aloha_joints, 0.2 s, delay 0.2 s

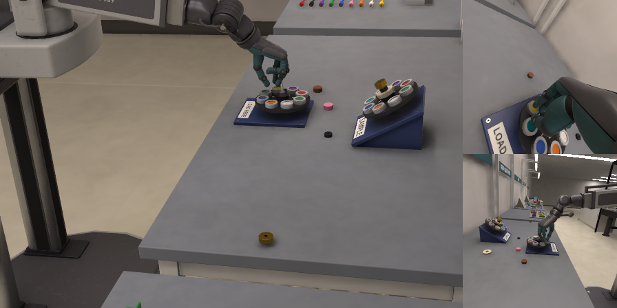R joints 2 80 25 24 -50 -42, 635 54 79, 0 0 -100, 87 50 0, 11, tips 15 35 122, 24 60 122, 6 61 124, -9 32 78, -18 32 70. Torso joints 708. Base. Camera 969 -1817 831, -21 87 -45, 98 20 -7
[0.029, 1.394, 0.025, 0.423, -0.868, -0.738, 0.11, 0.015, 0.035, 0.122, 0.024, 0.060, 0.122, 0.006, 0.061, 0.124, -0.009, 0.032, 0.078, -0.018, 0.032, 0.070, 0.708, 0.000, 0.000, 0.000]

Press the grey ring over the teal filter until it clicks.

[0.067, 1.374, 0.011, 0.450, -0.868, -0.790, 0.11, 0.015, 0.035, 0.122, 0.024, 0.060, 0.122, 0.006, 0.061, 0.123, -0.009, 0.032, 0.077, -0.017, 0.032, 0.071, 0.708, 0.000, 0.000, 0.000]
